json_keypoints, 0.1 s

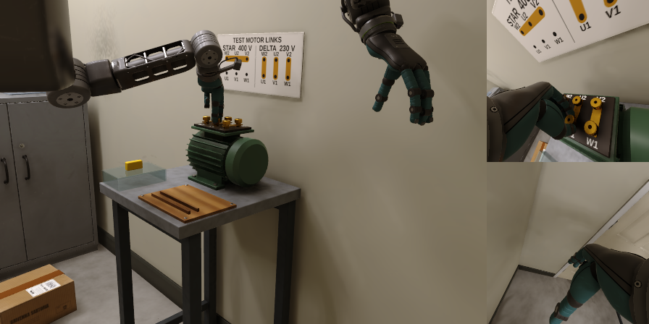R 629 -68 277, 3 3 -100, -7 -100 -3, 96, tips 15 -12 123, 21 106 124, 4 106 125, -13 107 122. L 515 494 187, 0 1 -100, -50 -86 -1, 14, tips 15 -32 125, 24 -61 126, 6 -60 125, -10 -40 65. Base. Camera 31 -580 370, 46 85 -26, 88 -47 2
{"right": {"points": [624.9, -70.9, 396.7, 633.0, -9.7, 278.5, 625.0, -125.4, 275.0], "thumb": [14.9, -12.0, 123.1], "index": [21.1, 105.7, 124.2], "middle": [3.9, 106.3, 125.3], "ring": [-12.6, 106.7, 121.6]}, "left": {"points": [514.5, 492.7, 307.0, 506.1, 479.5, 186.9, 523.0, 508.5, 187.2], "thumb": [14.7, -31.7, 124.6], "index": [24.2, -61.0, 126.2], "middle": [5.9, -59.7, 124.9], "ring": [-10.0, -40.3, 64.8]}, "base": [0.0, 0.0, 0.000]}

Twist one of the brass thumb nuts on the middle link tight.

{"right": {"points": [624.7, -70.4, 396.8, 632.7, -9.3, 278.6, 624.7, -124.9, 275.2]}, "left": {"points": [515.3, 494.4, 307.0, 508.4, 487.1, 187.0, 521.7, 502.3, 187.0], "thumb": [17.0, -52.5, 117.5], "index": [22.2, -47.0, 121.3], "middle": [5.9, -50.7, 120.9], "ring": [-10.0, -40.3, 61.8]}}
